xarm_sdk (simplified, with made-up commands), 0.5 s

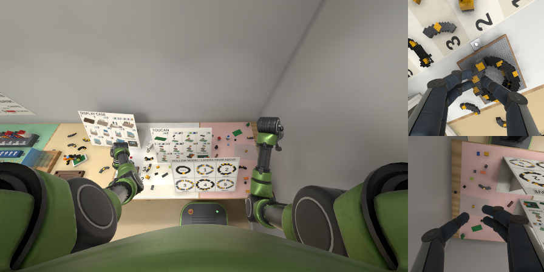R 451 -341 336, 0 0 -100, -21 98 0, 23, tips 0 -21 146, 12 19 147, -12 19 147. L 404 540 64, 2 -1 -100, -82 57 -2, 13, tips 0 17 146, 12 -14 147, -12 -13 146. Base. Head 0 59. Camera 101 1 1029, 51 0 -86, 0 -100 0
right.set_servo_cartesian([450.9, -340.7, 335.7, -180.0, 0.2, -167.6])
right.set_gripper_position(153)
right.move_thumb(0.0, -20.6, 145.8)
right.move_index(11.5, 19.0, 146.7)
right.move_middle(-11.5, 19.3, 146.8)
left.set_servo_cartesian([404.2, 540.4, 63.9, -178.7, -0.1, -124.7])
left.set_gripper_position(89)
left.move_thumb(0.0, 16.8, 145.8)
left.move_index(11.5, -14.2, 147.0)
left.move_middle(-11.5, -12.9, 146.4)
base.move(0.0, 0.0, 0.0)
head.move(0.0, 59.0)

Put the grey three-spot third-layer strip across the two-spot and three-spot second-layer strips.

right.set_servo_cartesian([450.8, -340.5, 335.7, -180.0, 0.2, -167.6])
right.move_thumb(0.0, -20.9, 145.8)
right.move_index(11.5, 19.4, 147.0)
right.move_middle(-11.5, 19.7, 147.3)
left.set_servo_cartesian([404.2, 540.2, 57.7, -178.7, -0.1, -124.6])
left.set_gripper_position(113)
left.move_thumb(0.0, 19.1, 145.9)
left.move_index(11.5, -16.3, 147.1)
left.move_middle(-11.5, -15.7, 146.3)
